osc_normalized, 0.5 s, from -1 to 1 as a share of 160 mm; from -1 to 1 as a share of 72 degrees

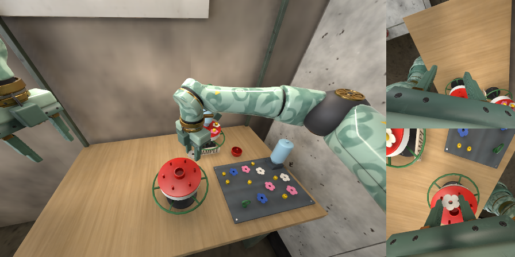R 461 1 195, 1 -1 -100, -76 -65 0, 36. L 379 339 317, 1 0 -100, 95 -32 1, 60. Base. Head 0 38. Camera 159 0 541, 79 0 -61, 0 -100 0

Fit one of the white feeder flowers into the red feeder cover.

[0.055, 0.438, -0.111, -0.005, 0.001, 0.097, 0.53, 0.000, 0.000, 0.000, 0.000, 0.000, 0.000, -0.08, 0.000, 0.000, 0.000, 0.000, 0.000]
